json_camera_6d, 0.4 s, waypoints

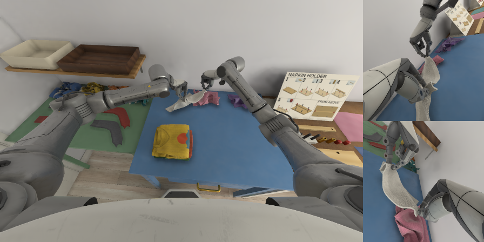R 156 -217 788, -1 46 89, -80 -54 27, 0, tips 17 43 134, 18 59 135, 7 49 68, -11 46 60. L 11 -146 740, 17 61 77, -64 67 -38, 0, tips 17 -41 133, 18 -59 133, 7 -48 68, -11 -47 60. Base. Head 0 54. Camera 1456, 0 -58 -81
{"right": {"position": [0.156, -0.217, 0.788], "rotation": [-0.603, 0.704, -0.375, -0.798, -0.539, 0.271], "gripper": 0.000, "thumb": [0.017, 0.043, 0.134], "index": [0.018, 0.059, 0.135], "middle": [0.007, 0.049, 0.068], "ring": [-0.011, 0.046, 0.060]}, "left": {"position": [0.011, -0.146, 0.740], "rotation": [0.749, 0.431, -0.503, -0.640, 0.666, -0.383], "gripper": 0.000, "thumb": [0.017, -0.041, 0.133], "index": [0.018, -0.059, 0.133], "middle": [0.007, -0.048, 0.068], "ring": [-0.011, -0.047, 0.060]}, "base": [0.000, 0.000, 0.000], "head": [0.001, 0.943]}

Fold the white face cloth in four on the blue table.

{"right": {"position": [0.156, -0.230, 0.771], "rotation": [-0.603, 0.704, -0.375, -0.798, -0.539, 0.271], "gripper": 0.000, "thumb": [0.018, 0.058, 0.128], "index": [0.021, 0.045, 0.129], "middle": [0.007, 0.048, 0.068], "ring": [-0.011, 0.046, 0.061]}, "left": {"position": [0.010, -0.159, 0.722], "rotation": [0.749, 0.431, -0.503, -0.640, 0.666, -0.384], "gripper": 0.000, "thumb": [0.018, -0.054, 0.129], "index": [0.020, -0.049, 0.129], "middle": [0.007, -0.048, 0.068], "ring": [-0.011, -0.046, 0.061]}, "base": [0.000, 0.000, 0.000], "head": [0.000, 0.943]}
